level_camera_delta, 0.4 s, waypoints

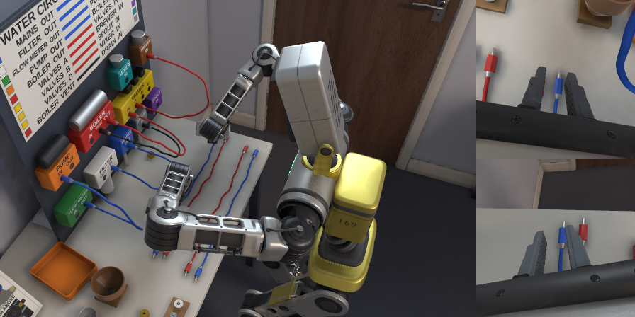R -57 1205 1205, 3 71 71, 100 3 -8, 27. L -204 1204 747, -27 76 -59, -92 -1 40, 27. Base. Camera 1265, 1 75 66, 100 -2 0

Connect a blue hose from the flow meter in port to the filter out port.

R503507510499506496500 L489506512500493498500 B500500500
